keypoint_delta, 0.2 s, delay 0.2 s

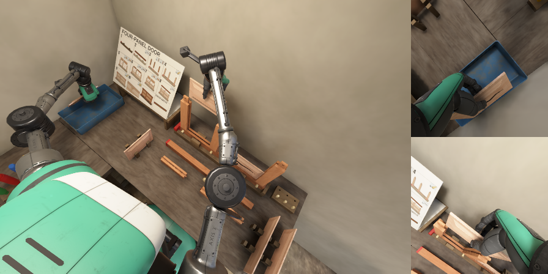R 75 543 505, -13 99 -9, 51 14 85, 8, tips 18 28 125, 23 51 123, 3 49 120, -10 40 66, -22 39 60. L -573 834 683, -62 67 42, -48 -74 48, 9, tips 16 -35 125, 21 -60 125, 4 -58 123, -10 -40 60, -21 -40 54. Base. Camera 964, 10 87 49, 99 -12 0

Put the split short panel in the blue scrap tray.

R507500493491499513483497500t501525492i497489494m502491495r500500500l500500500 L502520506505508494496495501t501483494i500509498m500509496r500500500l501500500 B500500500
